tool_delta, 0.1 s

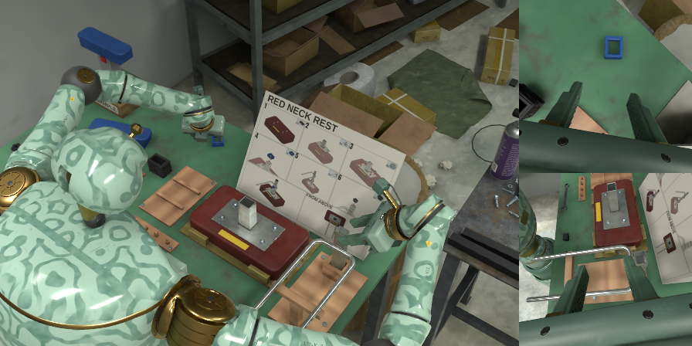R 173 1036 827, -62 67 39, 54 1 84, 47. L -171 1187 1299, 3 88 48, 99 3 -11, 59. Base. Camera 1298, -1 72 70, 100 2 0

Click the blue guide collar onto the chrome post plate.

R499500500500500500500 L524487541503516493500 B500500500
